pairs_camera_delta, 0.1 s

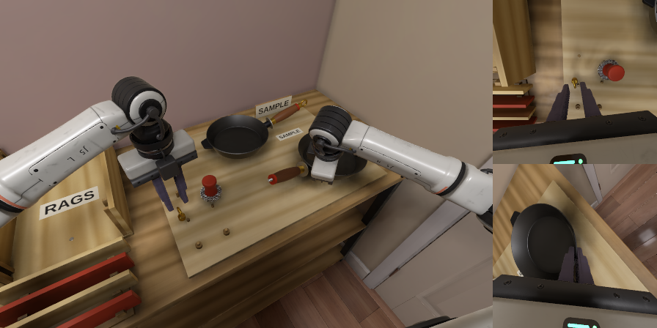R 226 32 665, 28 39 88, -33 90 -29, 5. L -162 84 548, 0 69 72, 79 -44 42, 26. Head -16 46. Camera 541, 0 -69 -72

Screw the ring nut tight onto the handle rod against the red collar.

R: position x=+1 y=+1 z=+1 rotation rx=-0.7 ry=+0.1 rz=+0.2 grip=-5 | L: position x=+0 y=+0 z=+0 rotation rx=-0.1 ry=-0.2 rz=+0.1 | head pan=+0.1 tilt=-0.1
